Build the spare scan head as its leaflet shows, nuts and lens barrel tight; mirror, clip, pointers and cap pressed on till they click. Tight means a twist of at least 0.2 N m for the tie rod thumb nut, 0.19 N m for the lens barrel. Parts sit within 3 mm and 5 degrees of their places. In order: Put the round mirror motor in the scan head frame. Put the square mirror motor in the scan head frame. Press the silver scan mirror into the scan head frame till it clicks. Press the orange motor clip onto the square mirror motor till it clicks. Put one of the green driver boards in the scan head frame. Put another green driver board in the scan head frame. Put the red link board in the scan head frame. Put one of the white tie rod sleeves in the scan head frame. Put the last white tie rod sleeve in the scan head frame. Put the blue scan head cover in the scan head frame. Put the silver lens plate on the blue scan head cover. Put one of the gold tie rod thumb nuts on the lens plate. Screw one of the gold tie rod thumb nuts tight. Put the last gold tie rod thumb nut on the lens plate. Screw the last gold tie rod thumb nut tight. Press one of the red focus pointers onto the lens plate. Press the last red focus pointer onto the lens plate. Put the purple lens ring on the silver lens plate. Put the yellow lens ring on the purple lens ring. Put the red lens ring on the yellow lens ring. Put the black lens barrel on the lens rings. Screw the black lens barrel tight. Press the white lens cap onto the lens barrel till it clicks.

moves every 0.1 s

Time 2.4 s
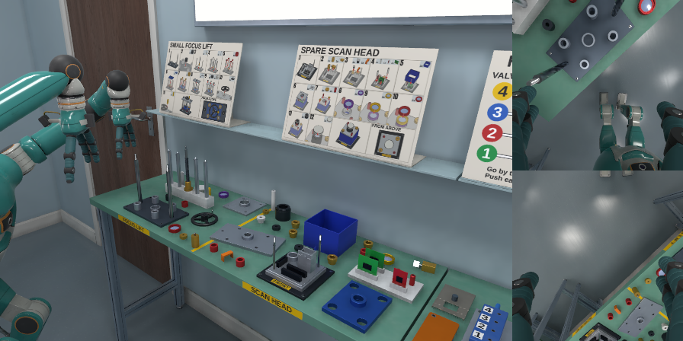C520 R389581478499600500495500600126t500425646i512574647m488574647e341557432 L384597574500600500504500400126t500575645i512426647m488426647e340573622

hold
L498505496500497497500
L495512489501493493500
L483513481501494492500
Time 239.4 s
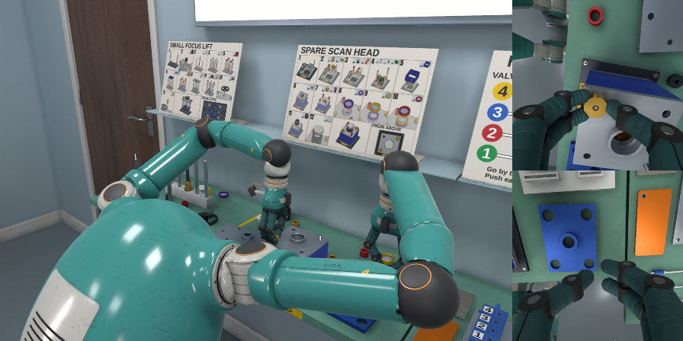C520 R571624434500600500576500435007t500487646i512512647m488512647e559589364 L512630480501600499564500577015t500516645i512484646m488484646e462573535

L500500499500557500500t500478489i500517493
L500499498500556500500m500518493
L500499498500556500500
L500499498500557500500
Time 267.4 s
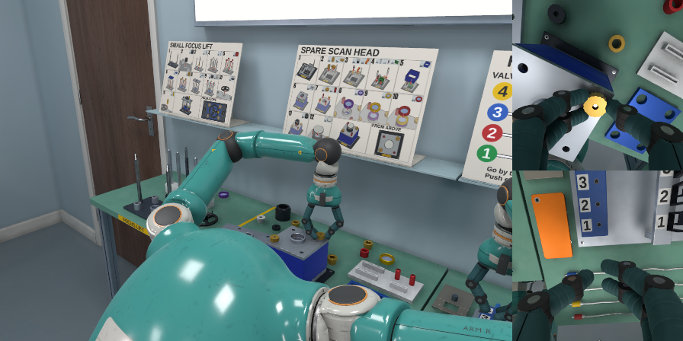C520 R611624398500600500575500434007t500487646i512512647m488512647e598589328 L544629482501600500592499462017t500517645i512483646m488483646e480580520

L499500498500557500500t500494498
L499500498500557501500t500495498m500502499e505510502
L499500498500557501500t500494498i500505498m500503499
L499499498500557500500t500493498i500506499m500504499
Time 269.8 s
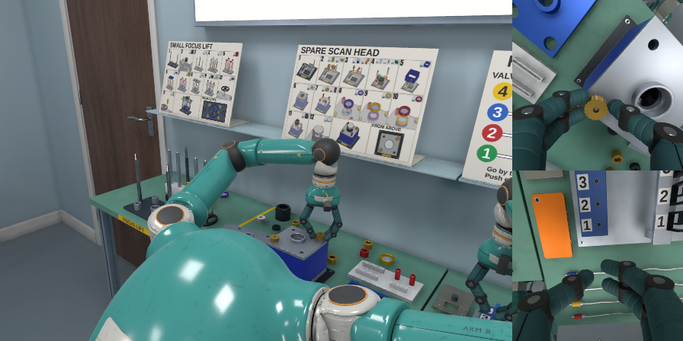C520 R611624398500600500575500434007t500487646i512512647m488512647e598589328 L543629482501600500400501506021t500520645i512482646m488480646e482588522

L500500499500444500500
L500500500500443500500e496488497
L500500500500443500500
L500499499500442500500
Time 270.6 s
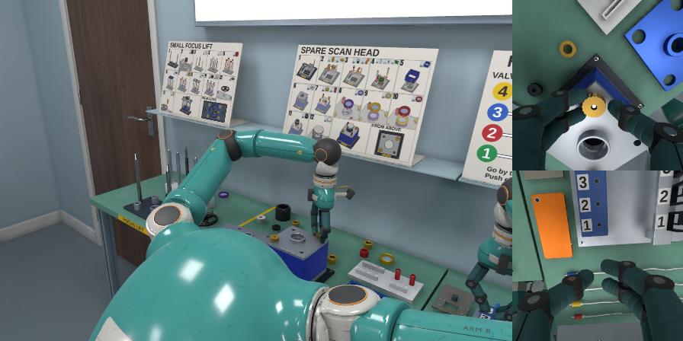C520 R611624398500600500575500434007t500487646i512512647m488512647e598589328 L543630481500600500516500401022t500520645i512480646m488480646e480579519

L501499500500442500500m500501500
L500499500500443500500m500500501
L500500501500443500500m500500501e496488495
L500500501500443500500i500502500m500501500
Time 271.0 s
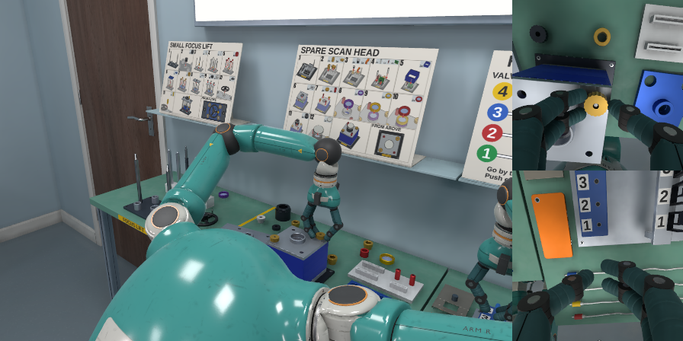C520 R611624398500600500575500434007t500487646i512512647m488512647e598589328 L543629482500600500585500447022t500520645i512480646m488480647e478573517

L501500501500443500500m500501500
L501500501500443500500i500501500
L500500501500442500500e498495498
L500500501500443500500e499499500
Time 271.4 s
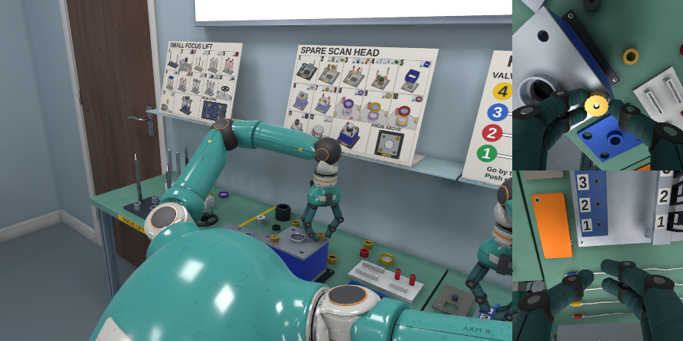C520 R611624398500600500575500434007t500487646i512512647m488512647e598589328 L544629482501600499596500528022t500520645i512481647m488481647e477569515

L500500501500443500500e500501501
L499500501500443500500e500501500
L499500500500443500500e499500500
L499500500500443500500
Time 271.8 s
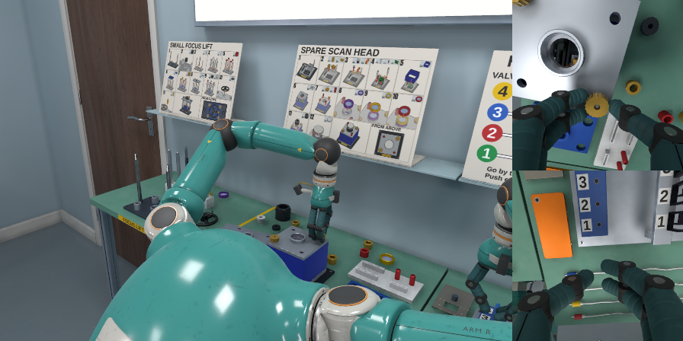C520 R611624398500600500575500434007t500487646i512512647m488512647e598590328 L543629482501600500543500590022t500520645i512481647m488481647e477570515

L499500500500443500500t500500499e500499500
L499500500500442501500
L499500500500442501500
L499499499500443500500
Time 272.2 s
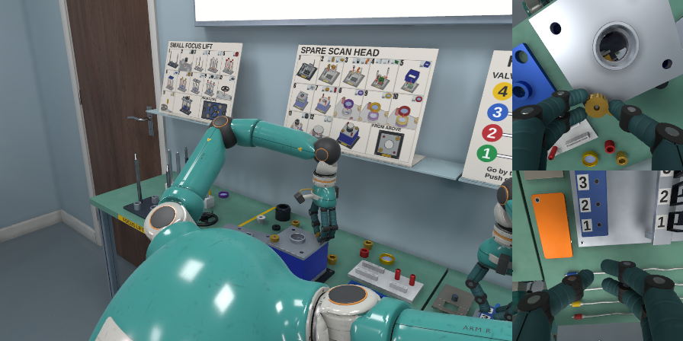C520 R611624398500600500575500434007t500487646i512512647m488512647e598589328 L543629482500600500470500595022t500521645i512481647m488481647e476567514

L499500499500447500500
L499500500500466500500
L500500501500487500500
hold
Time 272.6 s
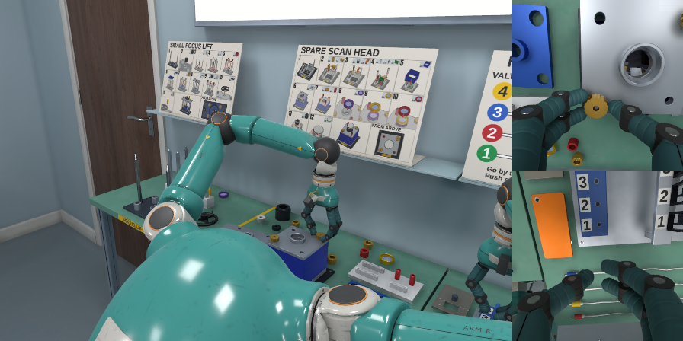C520 R611624398500600500575500434007t500487646i512512647m488512647e598589328 L543629482500600500427500568022t500520645i512481646m488481647e475564513

L500500500
Lt500498501i500502500m500503500
L500500500500503500500t500498500i500503499m500504499
L500500500500508500500t500490497i500509497m500509497
L500500500500524500500t500489496i500509497m500510497
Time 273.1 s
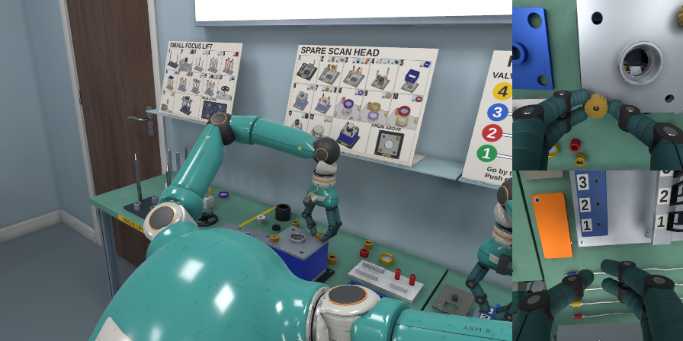C520 R611624398500600500575500434007t500487646i512512647m488512647e598589328 L543629482500600500430500572018t500519645i512484646m488483646e475565513

L501500500500542500500t500491496i500506498m500508497
L501500500500553500500t500491497i500506499m500508498e503511506
L501500500500557500500t500492497i500505499m500507498
L501500500500557500500t500491497
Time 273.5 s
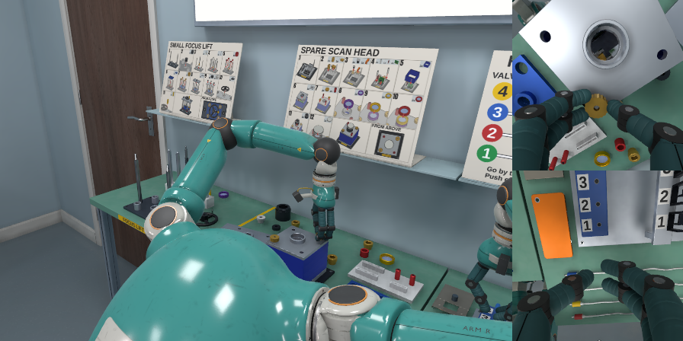C520 R611624398500600500575500434007t500487646i512512647m488512647e598589328 L543629482500600500495500600017t500518645i512485646m488484646e477569516

L502500499500558500500i500506498
L502500499500558500500i500505498e504511505
L501500499500557500500t500492497m500506498
L501500498500557500500
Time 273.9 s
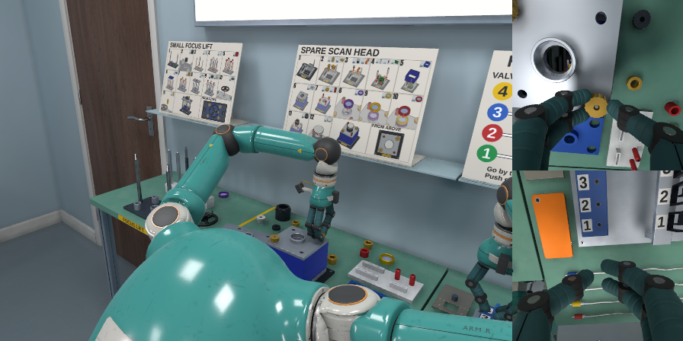C520 R611624398500600500575500434007t500487646i512512647m488512647e598589328 L543629482500600500571500570017t500518645i512485646m488484646e478575518

L501500498500558500500t500493498i500504499m500505498e504511504
L501500498500558500500
L501500497500558500500t500494498
L500501497500558500500e504511503
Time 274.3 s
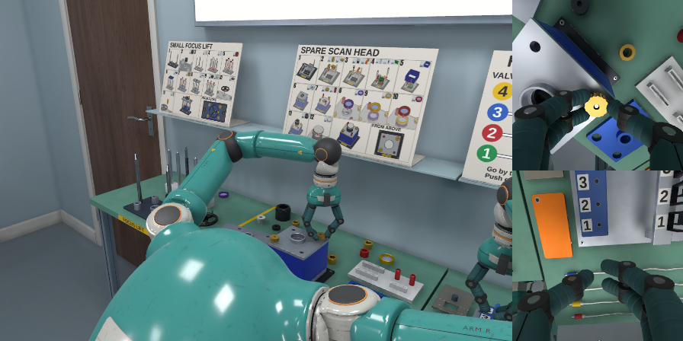C520 R611624398500600500575500434007t500487646i512512647m488512647e598589328 L544629482500600500600500492017t500518645i512484646m488484646e480580520

L500501497499558500500t500495498m500504499
L500500498499558500500
L500500498500558500500m500503499e504509502
L499501498500558500500t500496499m500504499
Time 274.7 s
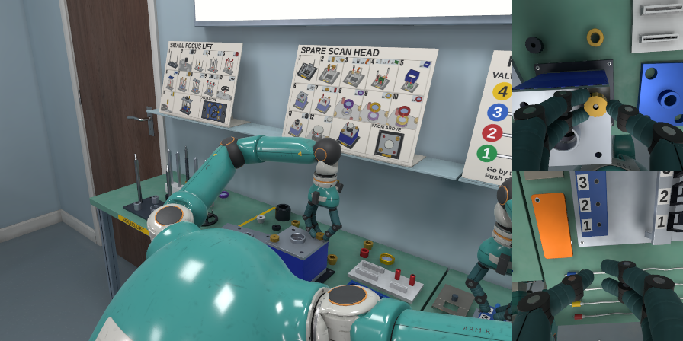C520 R611624398500600500575500434007t500487646i512512647m488512647e598589328 L543629482501600500560500420017t500518644i512483646m488484646e482585521

L499501498500558500500
L499501498500558500500
L499500498500558500500e501502500
L499501498500558500500t500497499e499496499
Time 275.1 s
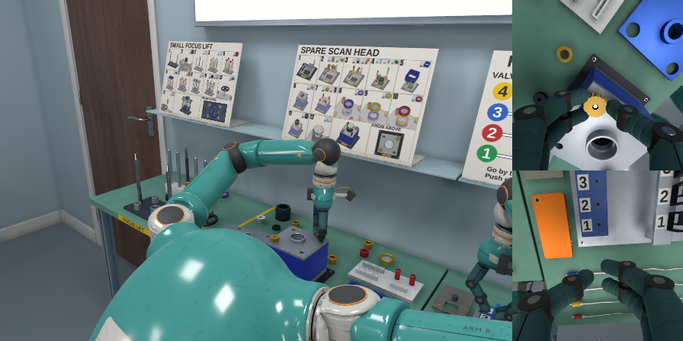C520 R611624398500600500575500434007t500487646i512512647m488512647e598589328 L543629482501600500489500401017t500517645i512483647m488484647e483588522

L499500498500558500500
L499501499499558501500t500498499i500505498m500504498e500500500
L500501499499558501500e498497500
L500500499500558500500m500503499
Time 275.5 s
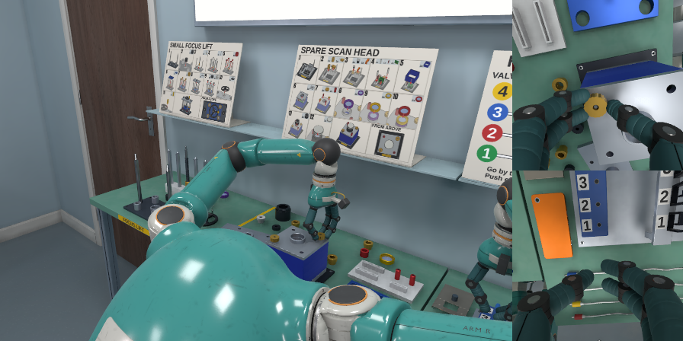C520 R611624398500600500575500434007t500487646i512512647m488512647e598589328 L543629482501600500412501452017t500518645i512484646m488484646e482588522

L500500499500558500500t500496499i500505499m500504499
L500500499500558500500t500494498i500506498m500505498
L500501499500554500500m500506498e503508501
L500500498500534500500t500493498i500506498
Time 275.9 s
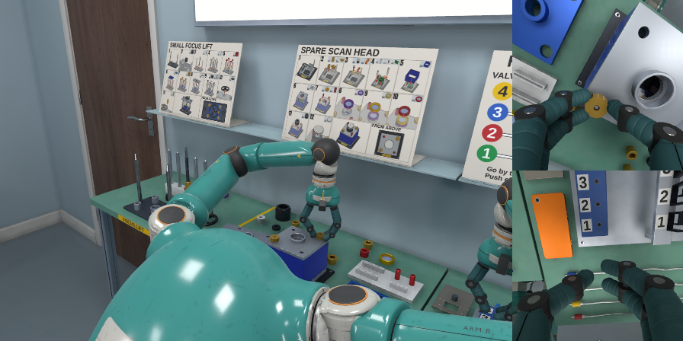C520 R611624398500600500575500434007t500487646i512512647m488512647e598589328 L543630482501600500405501532017t500518645i512485646m488484646e484592522

L499500498500513500500m500505499
hold
Lt500494498i500505499
L500500500500500500500i500504499m500504499
hold
Li500505498
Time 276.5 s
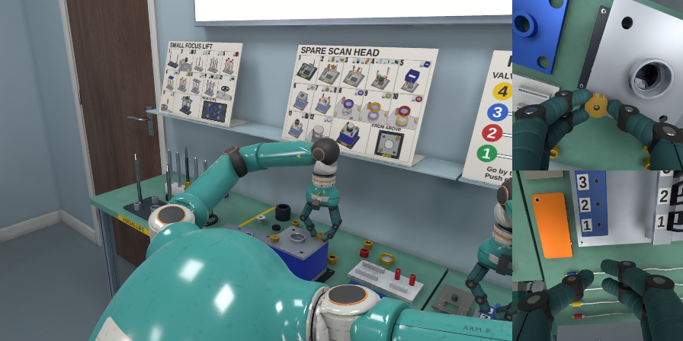C520 R611624398500600500575500434007t500487646i512512647m488512647e598589328 L543629482501600500410501543017t500518645i512485646m488484647e484593523

hold
Lt500495499i500504499
L500500499500498500500t500498500i500502500m500502500
L500500498500495501500t500501500i500499500m500499500
L499501498500479501500t500502500i500498500m500498500
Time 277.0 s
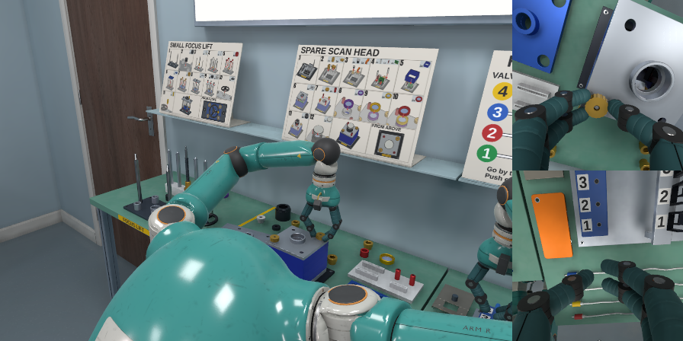C520 R611624398500600500575500434007t500487646i512512647m488512647e598589328 L543629482501600500407500537019t500520645i512484646m488483647e484592522

L499501498500461500500t500502500i500497500m500497500
L500500499500449500500e491480498
L500500500500444500500
L500499500500443500500t500499499m500501499e493483497
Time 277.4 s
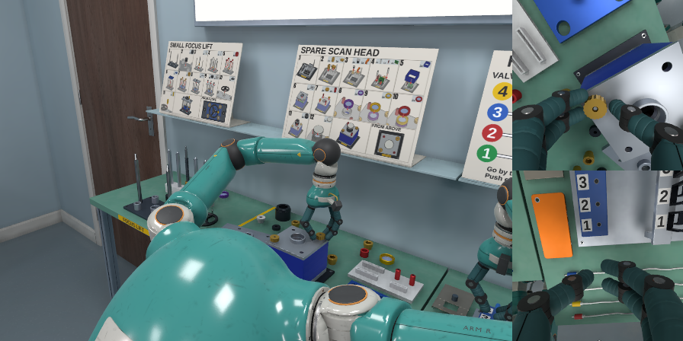C520 R611624398500600500575500434007t500487646i512512647m488512647e598589328 L543630482501600500404501473023t500521645i512482647m488480647e482586521

L500500499500443500500
L501500499500442500500
L501500499500442500500e496488497
L501499500500443499500m500502500
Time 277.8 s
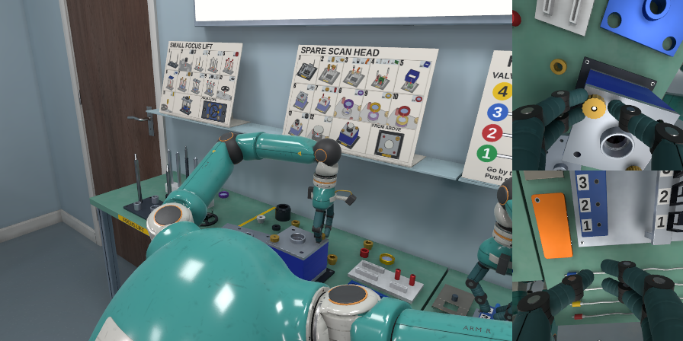C520 R611624398500600500575500434007t500487646i512512647m488512647e598589328 L543630481500600500457500410022t500520644i512481647m488480647e481581520

L500500500500443500500
L500500500500442500500
L501500500500442500500m500502499
L501500500500443500500i500501499m500502499
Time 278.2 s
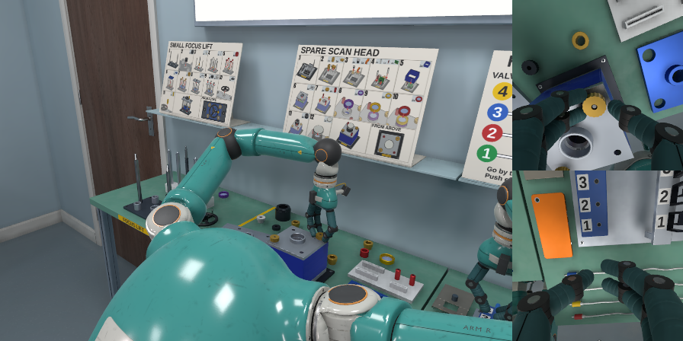C520 R611624398500600500575500434007t500487646i512512647m488512647e598589328 L543630481501600500540500408022t500520644i512481647m488481647e479577519

L500500501500443500500
L500499501500443500500i500502499e495487495
L501499500500442500500m500501500
L501500501500442500500i500501500m500499500
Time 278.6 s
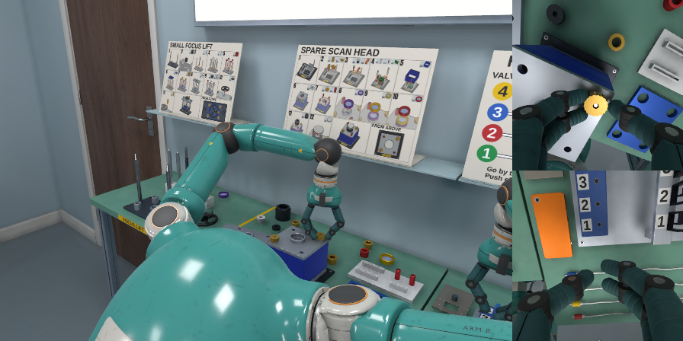C520 R611624398500600500575500434007t500487646i512512647m488512647e598589328 L544629482500600500598500480021t500520644i512481646m488482646e478572517

L500500501500443500500e496487494
L500500501500443500500
L500500501500443500500e499498499
L499500501500442500500e501503501
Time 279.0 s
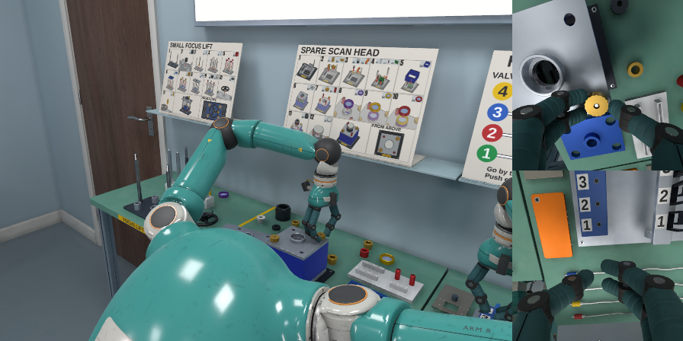C520 R611624398500600500575500434007t500487646i512512647m488512647e598589328 L544630482501600500580500560022t500520645i512481646m488481646e477569515

L499500501500442500500e500503502
L499500500500442500500
L499500500500443500500e499501501
L499500500500443500500
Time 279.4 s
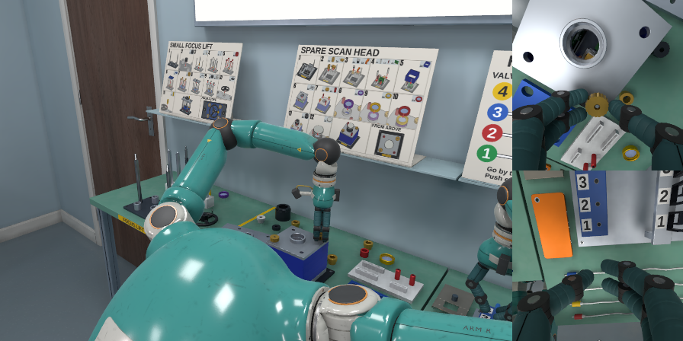C520 R611624398500600500575500434007t500487646i512512647m488512647e598589328 L543629482501600500518500598022t500520645i512482646m488481646e476569515

L499500500500443500500
L499499500500443500500
L499500499500444500500
L499500500500461500500i500499500m500499500
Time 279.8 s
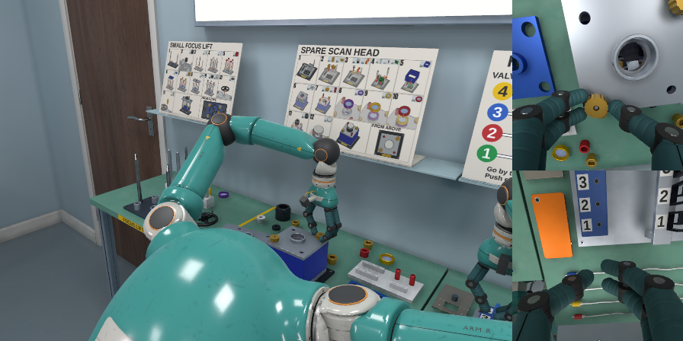C520 R611624398500600500575500434007t500487646i512512647m488512647e598589328 L543630482501600500433500574022t500520645i512482646m488481646e475565513

L500500500t500501501i500498501
L500500500500497500500i500498500
hold
L500500500t500498500i500503500m500501500
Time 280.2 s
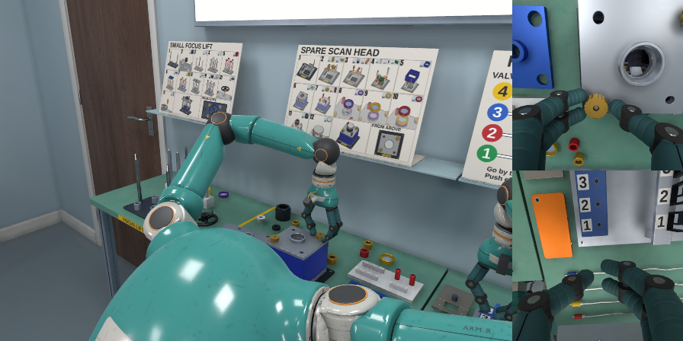C520 R611624398500600500575500434007t500487646i512512647m488512647e598589328 L543630482501600500428500569024t500521645i512480646m488480646e475564512

L500500500500502500500i500502500
L500500500500505500500t500492497i500506498m500505498
L501500500500521500500t500499500i500501500m500500501
L501500501499540500500t500494498i500504499m500504499
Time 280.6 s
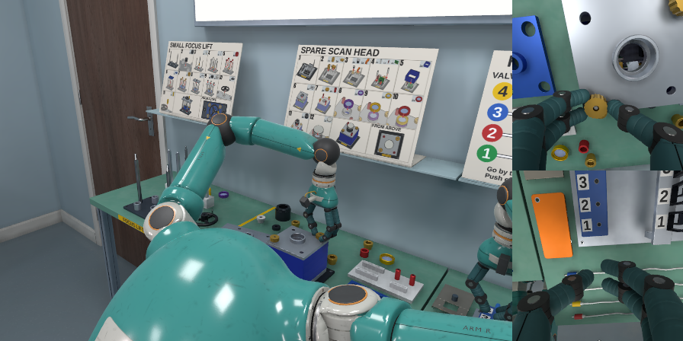C520 R611624398500600500575500434007t500487646i512512647m488512647e598589328 L543630482501600500438500579019t500519645i512483646m488482646e475565513

L501500500499551500500t500489496i500507498m500507498
L501500500500555500500t500486495i500510497m500510497
L501500499500557500500t500488495i500509497m500508497
L502500499500558500500t500489496e506511504
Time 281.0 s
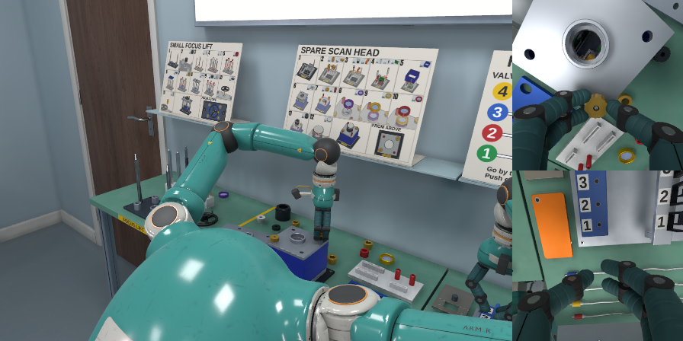C520 R611624398500600500575500434007t500487646i512512647m488512647e598589328 L543630482500600499523500597016t500517645i512485646m488484646e477572517

L502500499500558500500i500507498m500506498
L501500498500558500500t500490497
L501500498500558500500t500491497i500506498m500505499
L501500498500558500500e505510503
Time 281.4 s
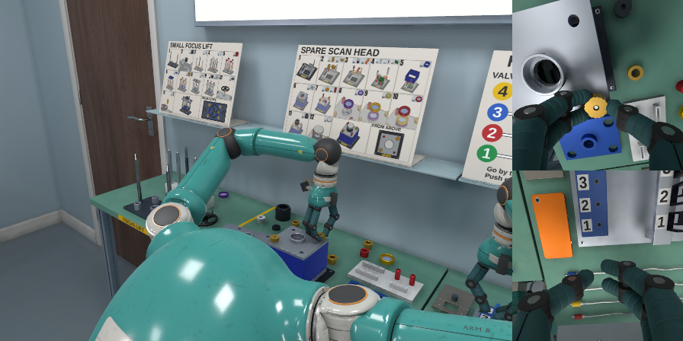C520 R611624398500600500575500434007t500487646i512512647m488512647e598589328 L543630482500600500583500555016t500518645i512485646m488484646e479577519

L501500497500557500500t500492497i500505498m500504499
L501500497499557500500
L500500497499558500500t500493498m500503499e504511503
L500500497499558500500
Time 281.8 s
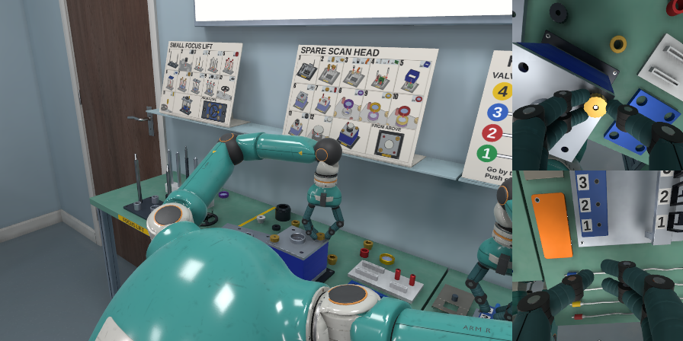C520 R611624398500600500575500434007t500487646i512512647m488512647e598589328 L544630482500600500597500474017t500517645i512484646m488483646e481581520

L499500497500557500500t500494498
L499500497500557500500e505511502
L499500497500558500500t500495498
L499500498499558500500e503509502
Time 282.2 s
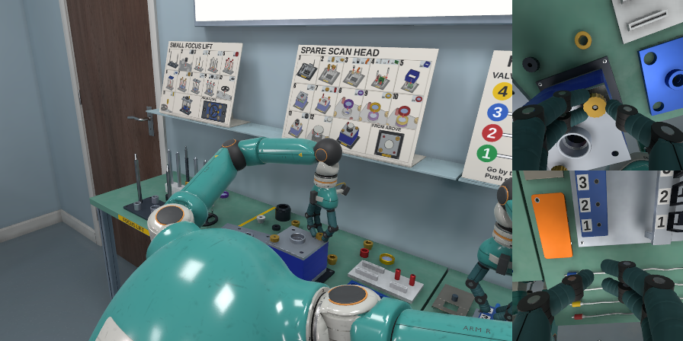C520 R611624398500600500575500434007t500487646i512512647m488512647e598589328 L544630482500600500545500410017t500517645i512483646m488482646e483586521

L498500498499558500500
L498500498500558500500e500503501
L499501499500558500500e499499500
L499500499500558500500
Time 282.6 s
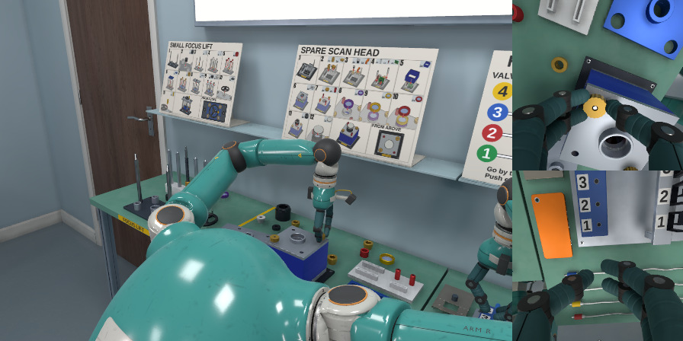C520 R611624398500600500575500434007t500487646i512512647m488512647e598589328 L543630482500600500452500412017t500517645i512483646m488482646e483588522

L499500499499557500500e498497500
L499500500499557500500
L499500500500557500500e500503501
L500500500500558500500e498497500
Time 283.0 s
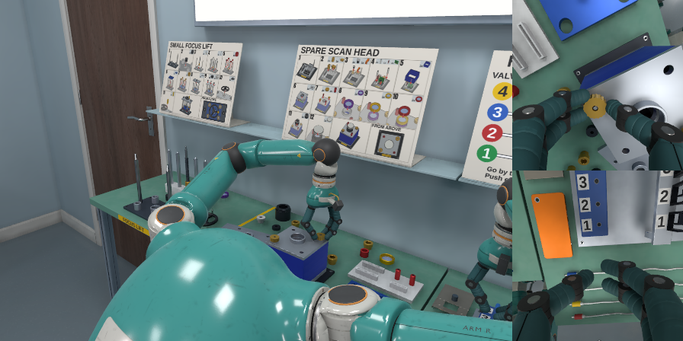C520 R611624398500600500575500434007t500487646i512512647m488512647e598589328 L543630482500600500402500478017t500517645i512484646m488482646e483589522

L500500500500558500500
L500500500500556500500t500493498m500505499e502506501
L500500500500539500500
L500500499500516500500
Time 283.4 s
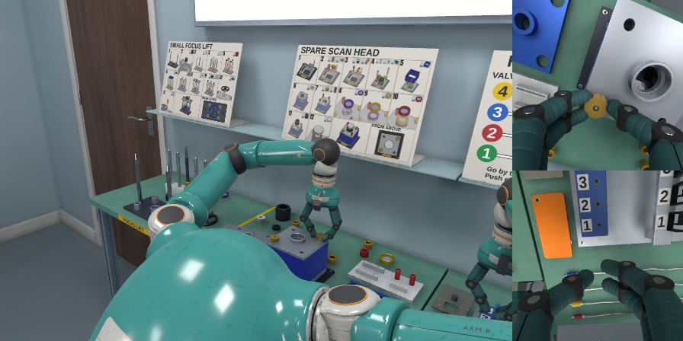C520 R611624398500600500575500434007t500487646i512512647m488512647e598589328 L543630482501600500409501542017t500517645i512484646m488483646e483590522

Li500505499
Lt500494498m500504499
Lt500495498i500504499m500503499
L500500499500498500500t500498499i500501499m500501499
L500500499500494500500t500501500i500499500m500499500
